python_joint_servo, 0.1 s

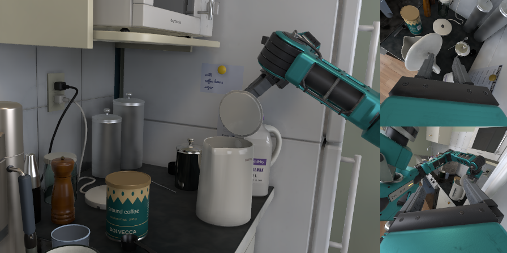R joints 62 38 -13 114 -45 75 -42, 315 -98 440, -25 97 -7, 90 26 36, 94. L joints 130 44 -111 100 -103 115 111, 479 344 322, 24 67 -70, 94 -34 0, 46. Torso joints 238. Camera -477 933 443, 90 -39 -20, -39 -92 6
right.servo_j([1.074, 0.655, -0.220, 1.983, -0.779, 1.302, -0.740])
right.gripper.move(0.094)
left.servo_j([2.271, 0.766, -1.936, 1.737, -1.797, 2.001, 1.932])
left.gripper.move(0.046)
torso.move(0.238)

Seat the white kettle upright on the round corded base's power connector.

left.servo_j([2.366, 0.820, -2.047, 1.793, -1.771, 1.947, 1.920])
